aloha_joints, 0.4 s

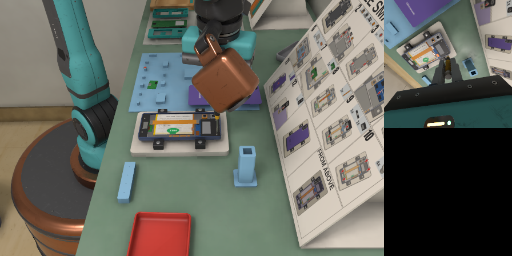R joints 24 -9 107 0 82 60, 516 -203 976, 0 0 -100, 100 10 0, 15. Camera 679 -702 1364, -30 69 -66, 93 37 -3
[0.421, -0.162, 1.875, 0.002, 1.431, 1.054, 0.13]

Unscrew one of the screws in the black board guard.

[0.425, -0.167, 1.885, 0.003, 1.419, -0.028, 0.00]
